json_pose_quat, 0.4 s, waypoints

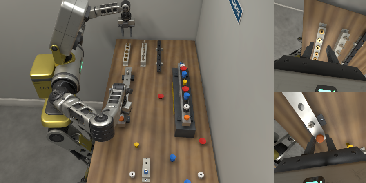R 301 -166 68, 0 0 -100, 92 -40 0, 34. L 351 524 131, 0 0 -100, 99 -12 0, 44. Base. Camera 354 -1013 1113, 3 70 -71, 100 -5 -2
{"right": {"position": [0.301, -0.166, 0.068], "rotation": [0.002, -0.836, -0.549, 0.000], "gripper": 0.034}, "left": {"position": [0.351, 0.524, 0.131], "rotation": [0.001, -0.747, -0.664, 0.001], "gripper": 0.044}, "base": [0.000, 0.000, 0.000]}

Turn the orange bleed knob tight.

{"right": {"position": [0.301, -0.165, 0.068], "gripper": 0.000}, "left": {"rotation": [0.001, -0.748, -0.664, 0.000]}, "base": [-0.001, 0.000, 0.000]}
